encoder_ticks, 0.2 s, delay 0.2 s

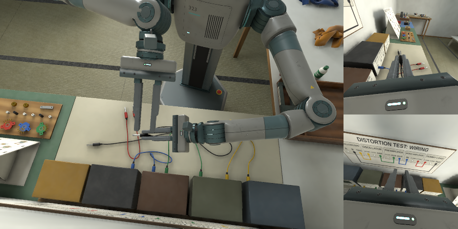R joints 125 27 -95 106 -109 73 75, 706 -40 434, 80 16 -58, 19 -98 0, 28. L joints 86 33 -91 101 -68 22 -15, 654 -86 177, 19 -90 -38, -93 -28 22, 13. Torso joints 632. Camera 865 76 925, -39 -12 -91, -30 95 1
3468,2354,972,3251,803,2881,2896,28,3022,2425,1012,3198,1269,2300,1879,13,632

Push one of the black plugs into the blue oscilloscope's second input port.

3468,2354,972,3250,803,2882,2896,28,2948,2606,1027,3309,1269,2129,1904,0,633
